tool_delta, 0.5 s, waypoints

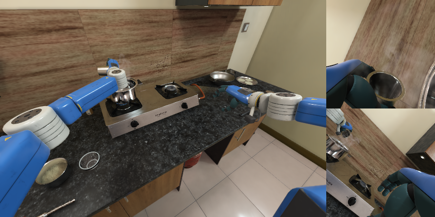R 260 335 467, -24 84 49, -36 -55 75, 58, tips 15 10 124, 21 83 125, 4 83 125. L -312 287 707, -63 55 55, 2 72 -70, 53, tips 16 -12 124, 21 -79 125, 4 -81 125. Base. Head -9 38. Camera 1419, 0 62 78, 100 0 0

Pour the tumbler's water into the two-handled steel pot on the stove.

R500500500500500500501t500499500i500500500m500500499 L496510511482531474485t500485498i500509499m500506499 B500500500 E500500
